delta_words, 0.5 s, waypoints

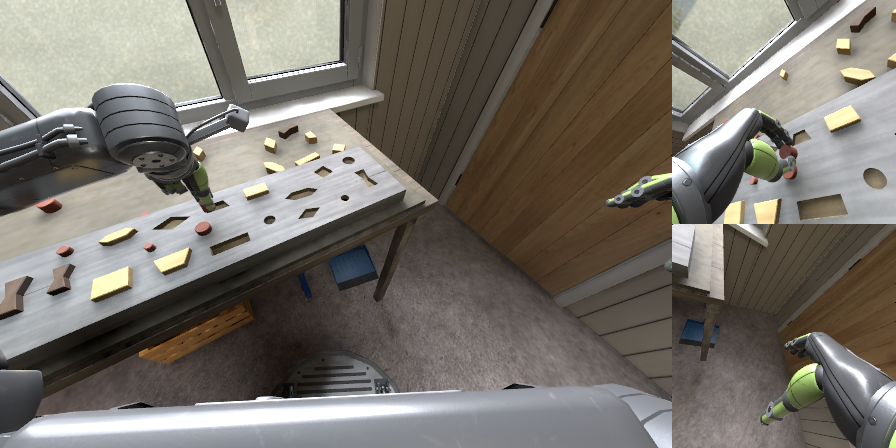R 459 264 201, 0 100 1, 12 -1 99, 96, tips 15 -12 123, 21 106 124, 4 106 125, -13 107 122, -28 104 102. L -256 313 314, -1 100 0, 63 1 -77, 16, tips 15 -31 124, 23 -61 125, 6 -63 125, -10 -43 56, -22 -42 51. Base. Head -2 51. Camera 425, 0 78 63, 100 0 0

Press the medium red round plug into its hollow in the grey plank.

R right 1 down 1 tipaway 0 L right 108 down 13 near 3 cw 2 close 14t500485496i499506498m500509496r500500500l501501501 B500500500
